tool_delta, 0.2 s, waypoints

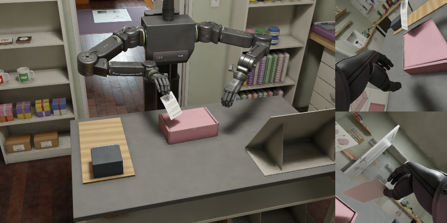R 4 749 1379, 25 64 -73, 30 -77 -57, 20, tips 13 23 104, 18 55 105, 3 56 105, -10 56 102, -23 58 92. L 292 808 1412, -4 100 -7, 67 8 74, 44, tips 13 -11 104, 17 -67 105, 4 -67 105, -11 -68 102, -23 -70 92. Base. Camera 975, 1 52 85, 100 -1 0

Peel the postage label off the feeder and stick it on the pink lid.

R513500500499493504499i500500500m500500500r500500500l500500500 L503497501499500505500t500499500i500500500m500500500r500501500l500500500 B500500500
